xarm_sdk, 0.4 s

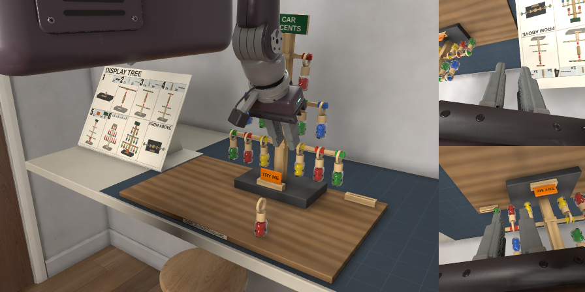R 442 -94 200, 50 1 -87, -1 100 0, 23. L 459 377 329, 44 -24 -87, 48 88 0, 21. Base. Camera -196 -438 432, 74 59 -32, 62 -78 -1
right.set_servo_cartesian([442.0, -94.2, 199.8, 179.8, 29.9, -179.4])
right.set_gripper_position(211)
left.set_servo_cartesian([459.0, 377.2, 328.8, -179.7, 30.0, 151.6])
left.set_gripper_position(194)
base.move(0.0, 0.0, 0.0)

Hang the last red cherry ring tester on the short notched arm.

right.set_servo_cartesian([349.2, -84.9, 141.5, 179.6, 30.0, -179.5])
left.set_servo_cartesian([459.3, 377.3, 328.7, -179.7, 30.0, 151.6])
base.move(-0.1, 0.1, 0.0)
